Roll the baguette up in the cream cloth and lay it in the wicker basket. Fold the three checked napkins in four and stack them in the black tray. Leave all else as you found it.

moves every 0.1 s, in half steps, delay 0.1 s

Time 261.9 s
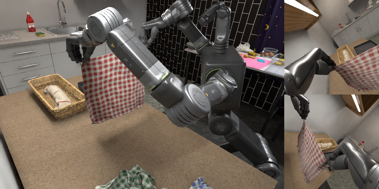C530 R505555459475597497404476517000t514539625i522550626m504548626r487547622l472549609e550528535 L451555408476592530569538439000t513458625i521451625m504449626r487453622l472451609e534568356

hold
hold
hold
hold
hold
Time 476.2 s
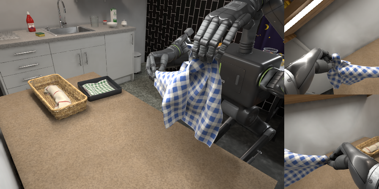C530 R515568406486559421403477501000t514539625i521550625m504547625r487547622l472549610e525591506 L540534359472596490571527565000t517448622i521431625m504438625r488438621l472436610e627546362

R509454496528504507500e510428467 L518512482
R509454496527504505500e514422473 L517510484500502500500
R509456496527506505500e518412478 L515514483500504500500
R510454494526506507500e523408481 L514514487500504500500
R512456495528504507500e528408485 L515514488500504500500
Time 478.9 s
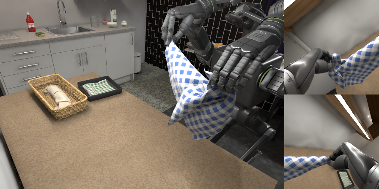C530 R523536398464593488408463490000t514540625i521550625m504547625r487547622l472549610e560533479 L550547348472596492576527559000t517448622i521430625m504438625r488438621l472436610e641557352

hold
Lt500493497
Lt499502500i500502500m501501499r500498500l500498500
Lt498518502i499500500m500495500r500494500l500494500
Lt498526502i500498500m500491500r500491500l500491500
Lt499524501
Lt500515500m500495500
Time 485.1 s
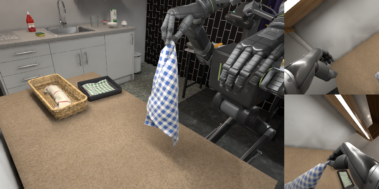C530 R523536398464593488408463490000t514540625i521550625m504547625r487547622l472549610e560533479 L553545344472596492576527559034t515478625i521429625m504428625r487428622l472426610e643557352

hold
hold
hold
hold
hold
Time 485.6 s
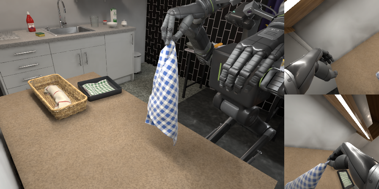C530 R523536398464593488408463490000t514540625i521550625m504547625r487547622l472549610e560533479 L553545344472596492576527559034t515478625i521429625m504428625r487428622l472426610e643557352

hold
hold
hold
hold
hold
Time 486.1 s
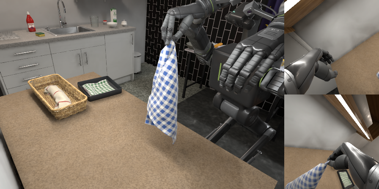C530 R523536398464593488408463490000t514540625i521550625m504547625r487547622l472549610e560533479 L553545344472596492576527559034t515478625i521429625m504428625r487428622l472426610e643557352

hold
hold
hold
hold
hold
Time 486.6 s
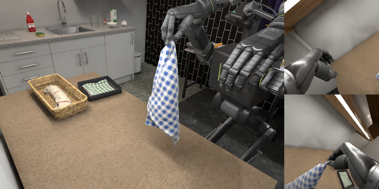C530 R523536398464593488408463490000t514540625i521550625m504547625r487547622l472549610e560533479 L553545344472596492576527559034t515478625i521429625m504428625r487428622l472426610e643557352

hold
hold
hold
hold
hold
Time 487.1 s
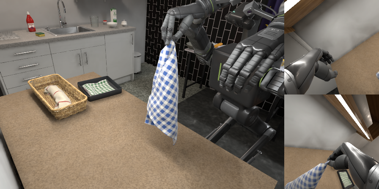C530 R523536398464593488408463490000t514540625i521550625m504547625r487547622l472549610e560533479 L553545344472596492576527559034t515478625i521429625m504428625r487428622l472426610e643557352

hold
Lt500498500i500499501
R502496505500494500500 L503502504504500502500i500500501r500503500l500503500
R503496508500488500500e488494519 L504510505507500504500t500494499i500501500m500501500
R502496510500482500500e484488532 L505518507510500507500t500498500i500503500m500502500r500502500l500502500
R501498512499478502500e481482542 L504524509512500508500t500497499m500501500
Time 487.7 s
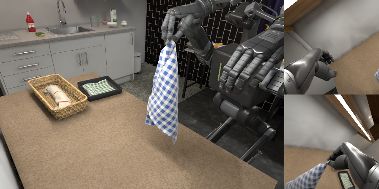C530 R523536399464593487408463485000t514540625i521550625m504547625r487547622l472549610e558533481 L554546344471595495576526560030t515474624i521429625m504429625r488431622l472429610e644558351

R501496512499474502500e477486544 L504530509515500510500t500493499i500505499m500502500
R501498512500472500500e473494544 L506532510517500511500t499500500i500502500m501500500
R501498512500472500500 L505534512519500512500t500503501m500502500
R501498512500472500500 L505532512519500512500m500501500
R500498513498472499500 L504534513517500511500
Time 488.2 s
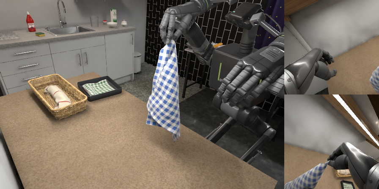C530 R523535400467592479414462466000t514540625i521549625m504547625r487547622l472549610e552530492 L554554347462592508573525563026t515473624i521432626m504431625r488431621l472429610e650565349

R498498513498470499500 L504532513517500511500
R501498512500470500500 L503532515517500511500
R501498512500472500500 L502532514519500512500
R501498512500472500500 L503534513519500512500
R499496511500470500500 L504534513517500511500
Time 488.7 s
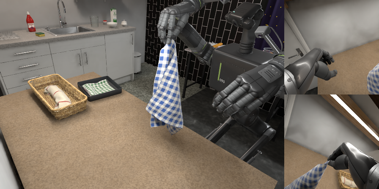C530 R523535402473592472425462446000t514540625i521549625m504547626r487547622l472549610e544534500 L554563350453586521571522567027t515474625i521432626m504431625r488431621l472429610e657572347

R499498511500470500500 L503534515517500511500
R501496512497470501500e479516528 L501534516517500511500
R501498512497472501500 L501534516517500511500
R498496513498472499500 L501534516517500511500
R499498511500472500500 L503534517519500512500
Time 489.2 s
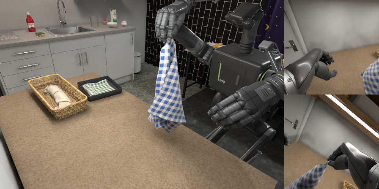C530 R523535404481592465441461430000t514540625i521549625m504548626r487547622l472549610e539538507 L554572353446577533569519570027t515474625i521432626m504431625r488431621l472429610e665579347

R499498511500470500500 L501534516520500510500
R499498511500470500500 L501534516518500509500
R498498513498470499500 L500534518517500511500
R499498511498472499500 L499534520517500511500
R502498510498472499500 L499534520519500512500
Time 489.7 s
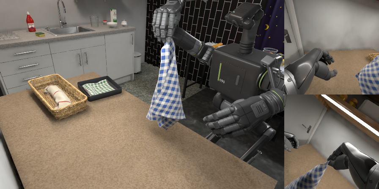C530 R523535406490592461460461417000t513540625i521549625m504548626r487547622l472549610e534544510 L554580357439566544567514573027t515474625i521432626m504431625r488431621l472429610e672583348

R500498509500472500500 L498534521519500512500
R499498511499472502500 L498536521517500511500
R499498511499470502500 L497536523517500511500
R499498511498470499500 L495536522517498511500
R499498511498470499500 L494534524517498511500
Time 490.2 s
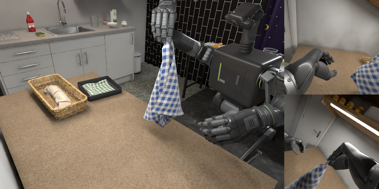C530 R523535407499591460482460410000t513540625i521549625m504548626r487547622l472549610e531549510 L553589362433553553566509575027t515474625i521432626m504431625r488431621l472429610e677586349

R500498509500472500500 L494536524517500511500
R500498509500472500500 L493536526519500512500
R502498510500472500500 L493536526519500512500
R499498511498472499500 L493534526517500511500
R499498511500472500500 L493534528517500511500e498512499
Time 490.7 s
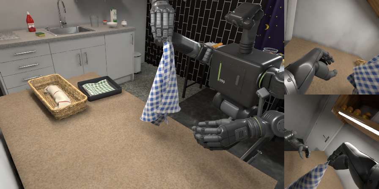C530 R523535409509591460504460409000t513540625i521549625m504548626r487547622l472549610e531553506 L551598368428537559565504576027t515474625i521432626m504431625r488431621l472429610e679588349

R500498509500474500500 L493530526515500510500
R501498507500478500500 L495526522513500509500
R502498505500484500500 L497518519511500505500
R502498505500488500500 L497512514507500504500
hold
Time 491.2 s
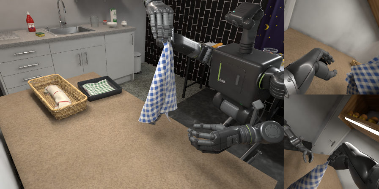C530 R523535410517591463521460411000t513540625i521549625m504548626r487547622l472549610e532553501 L549604373426525563565500576027t515474625i521432626m504431625r488431621l472429610e678592349

hold
L501498503
hold
hold
hold
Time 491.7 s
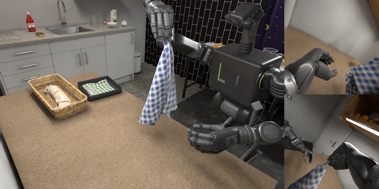C530 R524535410518591463523460411000t513540625i521549625m504548626r487547622l472549610e533553500 L549605373426524563565500576027t515474625i521432626m504431625r488431621l472429610e677594349

hold
hold
hold
hold
hold
